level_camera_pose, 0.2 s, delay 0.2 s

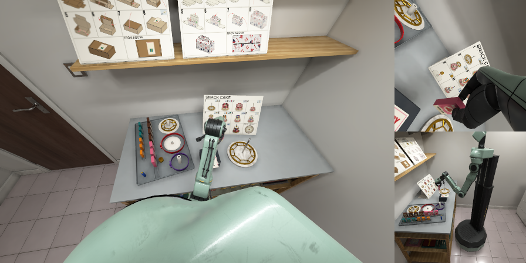R 140 633 478, 43 90 5, -9 -1 100, 4, tips 19 39 148, 21 71 150, 8 54 76, -14 51 67. Base. Head -43 52. Camera 1641, 0 79 62, 100 0 0
R535658369543590505491499600004t500500500i500500500m500500500r500500500 B500500500 E500500

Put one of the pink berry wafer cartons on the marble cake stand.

R553658373543590492520499598000t501510497i501491497r500501500
